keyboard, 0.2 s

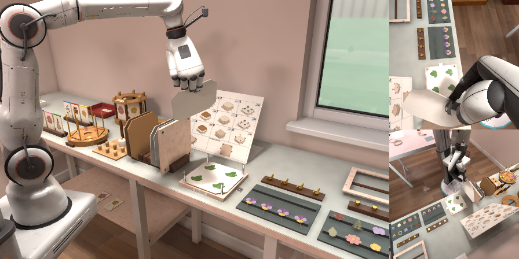R -9 288 1060, 3 81 58, 33 54 -77, 0, tips 21 58 176, 24 76 178, 9 64 89, -14 60 80, -31 60 72. Base. Camera 664, -1 39 92, 100 2 0

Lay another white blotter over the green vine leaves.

> d24 f28 s34 i10 e10 j2
